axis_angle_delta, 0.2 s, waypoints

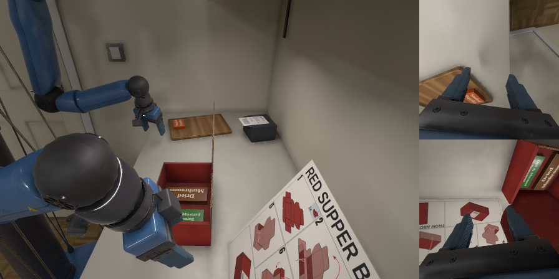R 577 -265 173, 33 32 -89, -40 90 17, 64. L 340 318 62, 2 35 -94, -96 27 8, 68. Base. Camera 657 -509 518, -9 86 -51, 100 10 -1

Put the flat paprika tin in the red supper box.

right position: 0.0 0.0 0.0
left position: -1.6 4.5 -0.4; rotation: 0.22 -0.14 0.97 10.1
base: 0.0 0.0 0.0
